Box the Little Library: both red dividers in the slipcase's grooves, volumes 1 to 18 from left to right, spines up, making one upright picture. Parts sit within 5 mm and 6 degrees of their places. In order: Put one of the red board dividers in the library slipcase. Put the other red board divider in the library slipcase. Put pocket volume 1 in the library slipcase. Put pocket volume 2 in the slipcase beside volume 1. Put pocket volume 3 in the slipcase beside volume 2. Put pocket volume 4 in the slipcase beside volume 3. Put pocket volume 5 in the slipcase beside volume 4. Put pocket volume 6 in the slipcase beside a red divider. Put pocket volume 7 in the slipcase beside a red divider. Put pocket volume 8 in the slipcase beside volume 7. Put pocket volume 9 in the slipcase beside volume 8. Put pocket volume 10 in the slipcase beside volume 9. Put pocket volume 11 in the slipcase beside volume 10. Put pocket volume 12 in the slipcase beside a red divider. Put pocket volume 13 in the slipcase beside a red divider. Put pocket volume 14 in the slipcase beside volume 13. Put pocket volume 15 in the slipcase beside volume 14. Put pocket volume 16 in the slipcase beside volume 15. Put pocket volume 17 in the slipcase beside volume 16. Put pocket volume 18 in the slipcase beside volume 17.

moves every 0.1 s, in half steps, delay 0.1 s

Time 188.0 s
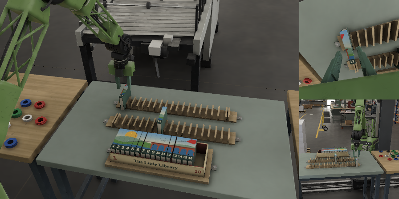C538 R453713547500600500597500474043e412564481

R501524502
R501520502500498500467
R500512500
R500504500
hold
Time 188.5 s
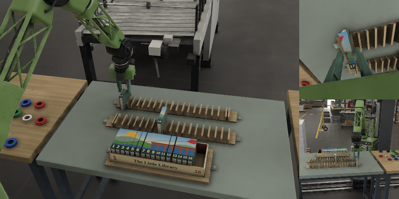C538 R453718547500600500597500475028e414567483

hold
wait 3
R500498500
R500484500
R500466500
R500438500
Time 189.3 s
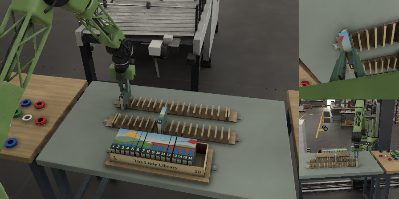C538 R453717547500600500597500475019e414566482

R500414500
R502404495
R507414487
R526442468
R546468446498500501500
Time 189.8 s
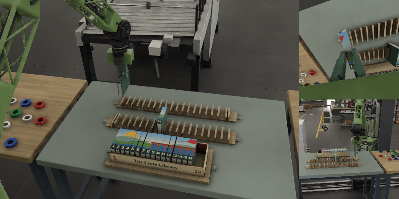C538 R454695546500600500597500475019e408555472

R559488428
R563496419
R566498415497502499500
R566500415
R566502415496500500500
